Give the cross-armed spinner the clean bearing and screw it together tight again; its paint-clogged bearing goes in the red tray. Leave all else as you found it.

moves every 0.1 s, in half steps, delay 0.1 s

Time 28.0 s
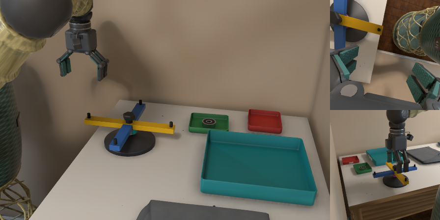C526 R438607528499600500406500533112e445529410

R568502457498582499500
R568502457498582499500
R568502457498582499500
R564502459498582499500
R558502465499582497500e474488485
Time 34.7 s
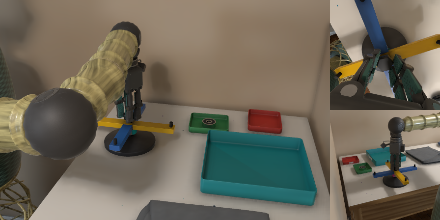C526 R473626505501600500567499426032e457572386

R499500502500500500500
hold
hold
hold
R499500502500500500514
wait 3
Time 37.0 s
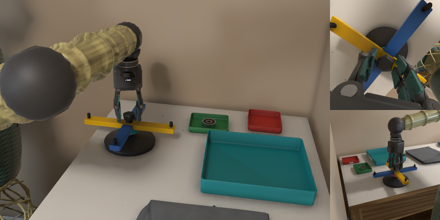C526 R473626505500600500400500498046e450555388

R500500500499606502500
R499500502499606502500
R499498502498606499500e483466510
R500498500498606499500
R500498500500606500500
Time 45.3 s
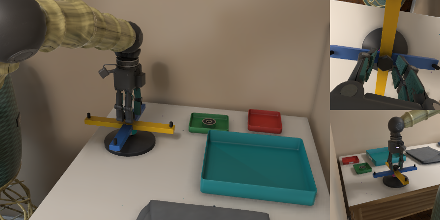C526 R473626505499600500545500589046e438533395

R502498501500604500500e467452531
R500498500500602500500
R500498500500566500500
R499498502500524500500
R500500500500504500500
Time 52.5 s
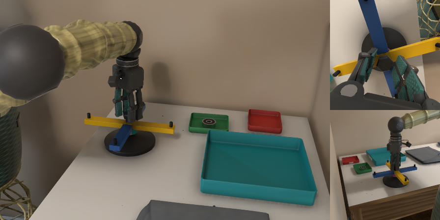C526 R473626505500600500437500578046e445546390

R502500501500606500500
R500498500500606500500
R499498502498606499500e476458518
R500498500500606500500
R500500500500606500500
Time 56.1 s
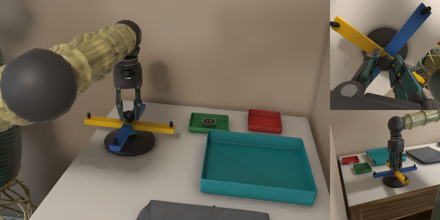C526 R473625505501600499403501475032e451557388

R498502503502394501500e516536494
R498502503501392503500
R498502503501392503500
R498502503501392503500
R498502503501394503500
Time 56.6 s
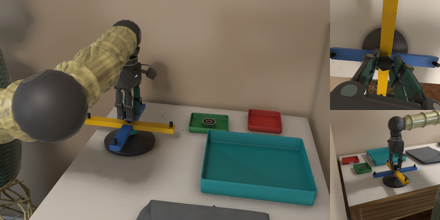C526 R473625505501600500469500405032e454565386

R498502503501392503500e516534498
R498502503501392503500
R498502503501406503500
R498502503502446501500
hold
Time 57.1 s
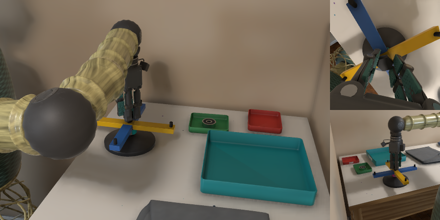C526 R473625505501600500561500421032e457573386

hold
R499500502500500500500
hold
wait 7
R500500500500500500514
hold
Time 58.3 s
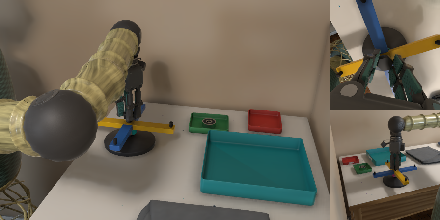C526 R473625505501600500567500426032e457573386

hold
hold
R499500502500516500500
R498500503499556502500
R498500503499588502500
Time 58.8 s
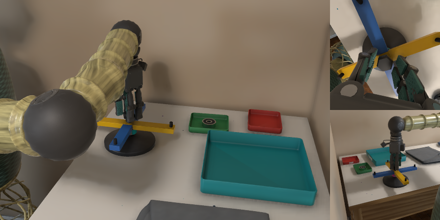C526 R473625505500600500559500419046e457573386

R499502502500602500500
R500500500500606500500e490478500
R498498499500606500500
R500500500500606500500
R499500502500606500500
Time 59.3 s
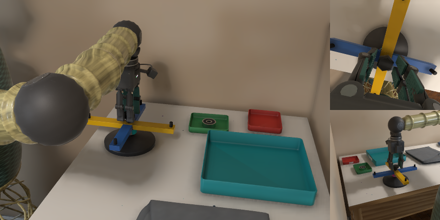C526 R473625505500600500467500406046e454566386

R500498500499606502500e488474504
R500498500499606502500
R500500500500608500500
R499498502498606499500e487472505
R499498502498606499500
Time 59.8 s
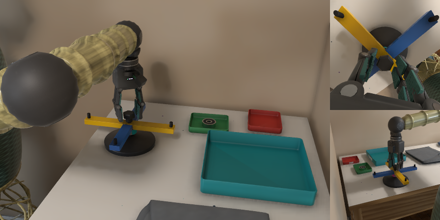C526 R473625505500600500402500479046e451558387

R502500501500604500500
R500498500500606500500
R500498500500606500500
R499500502500606500500e483466508
R499500502499606502500
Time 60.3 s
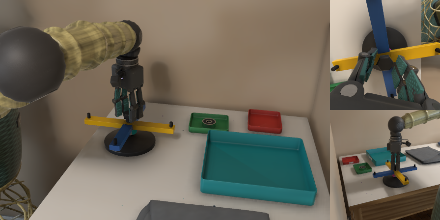C526 R473625505500600500429500570046e446549390

R500498500499608502500
R500498500500608500500
R500498500498606499500e475460515
R500498500498606499500
R500500500500606500500
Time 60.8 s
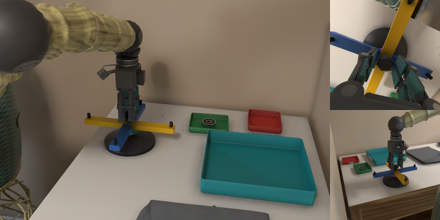C526 R473625505500600500522500598046e440538393

R499498502500606500500
R499498502500606500500
R502498501500606500500e469448532
R500498500500594500500
R500498500500554500500
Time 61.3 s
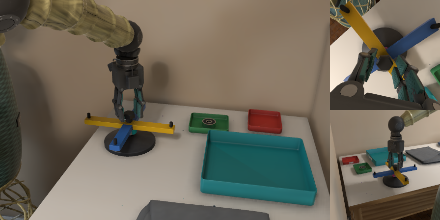C526 R473625505500600501594500535046e432524401

hold
hold
R500500500500498500476
hold
hold
hold
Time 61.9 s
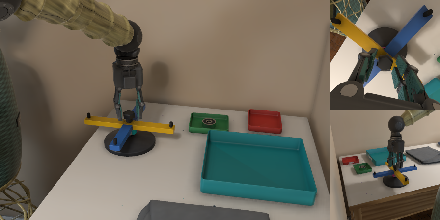C526 R473625505500600501598500521046e429521403

hold
hold
hold
hold
R502500501498488499500
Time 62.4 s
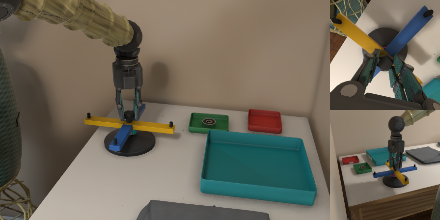C526 R473625505500600501598500521032e429521403

R501500503498448499500
R499500502500410500500e532552466
R499500502500394500500
R499500502500392500500
R499500502500392500500
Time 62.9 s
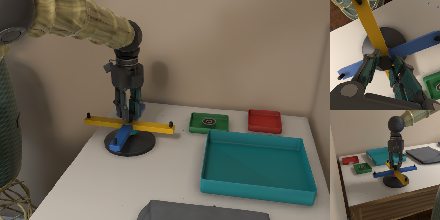C526 R473625505500600500572500570032e435529398

R499500502500394500500
R499500502502394501500
R499500502502394501500e529550479
R499500502503394499500
R499500502502392501500
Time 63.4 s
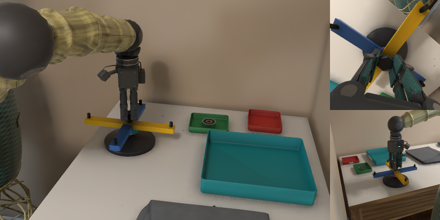C526 R473625505500600499479501598032e443542392

R499500502502392501500
R499500502503394499500
R499500502502394501500e521542487
R499500502502392501500
R499500502502394501500
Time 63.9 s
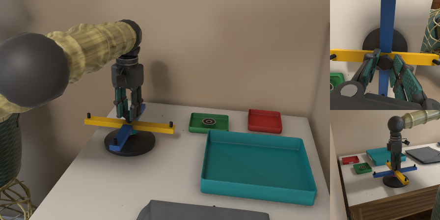C526 R473625505500600499406501534032e448552389

R499500502502396501500
R499500502502394501500
R499500502502392501500
R499500502502394501500e516538494
R499500502502392501500
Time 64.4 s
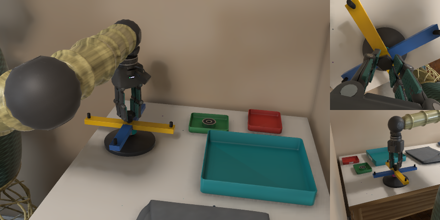C526 R473625505501600499421500439032e452560387

R499500502501392503500
R499500502501394503500
R499500502501394503500
R499500502502394501500e514534500
R499500502502394501500
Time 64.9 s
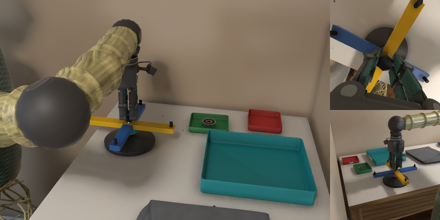C526 R473625505500600500509500400032e455568386

R499500502500406500500
R498500503500448500500
R498500503500484500500
hold
hold
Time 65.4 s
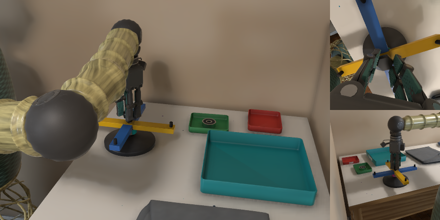C526 R473625505500600500567500426032e458573386

R499490502500504500500
R501478498500510500500
R512476486500524500500
R525480471500538500500
R539488457500544500500
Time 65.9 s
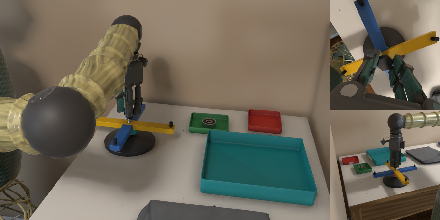C526 R474621504500600500560500420032e456572385

R549490446500546500500
R556494436500544500500
R564498427498544499500e470522458
R568506421498544499500e472528459
R567518422498544499500
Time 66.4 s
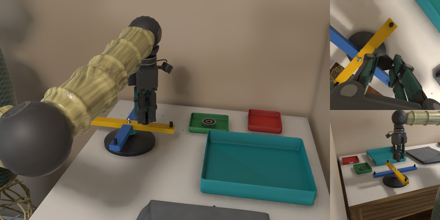C526 R488619488500600500522501403032e448575375

R560538430498544499500
R552554441498544499500
R537564460498544499500
R521566476498544499500
R508560488498544499500
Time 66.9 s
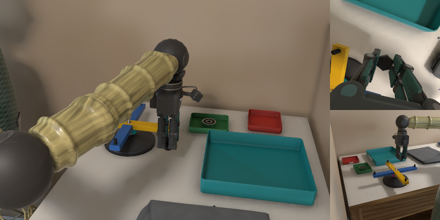C526 R503630470499600500480500402032e443582367

R503550495498542499500
R501538498498530499500
R499528502500516500500
R499518502501506498500
R500512500501502498518e501514498
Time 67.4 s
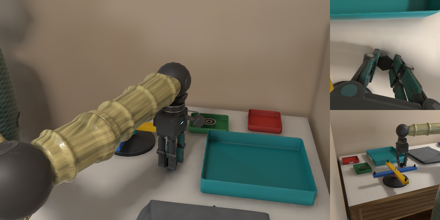C526 R504643469500600500451500413032e443586366

R499506502
R499506502
hold
R499498502
hold
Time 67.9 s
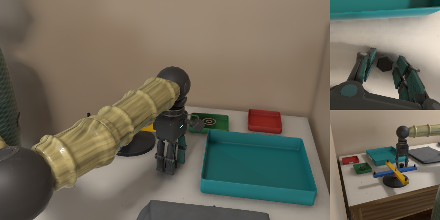C526 R504645468500600500450500413050e443587365

hold
R499484502
R499468502500502500500
R499450502500514500500
R495436504499526502500
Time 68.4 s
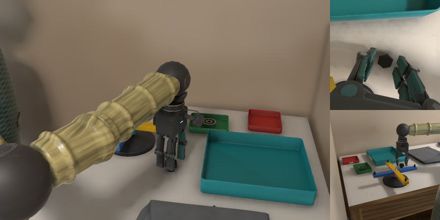C526 R504640469500600500448501414050e442586365

R484426513499538502500
R471422524500546500500
R452436538500548500500
R436452548499550502500
R426472556499550502500
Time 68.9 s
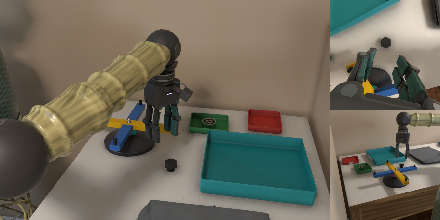C526 R496622475500600500419500441050e442577368

R421488560500550500500e508472520
R422498558500550500500e511474522
R430502554501550503500
R441504544501550503500
R455506535502548501500
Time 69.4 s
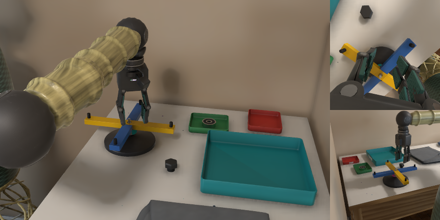C526 R476620490500600499401500485050e444568374

R470508523502548501500
R483508515500546500500
R491506506499530502500
hold
hold
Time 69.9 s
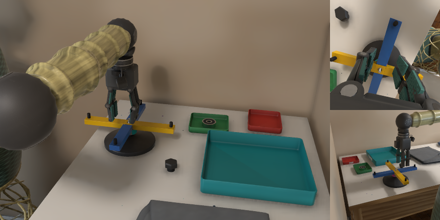C526 R470622494500600499402500521050e444563377

R499512502500500500500
R499526502500502500500
R500534500500504500500
R498536499e508520496
R497532501
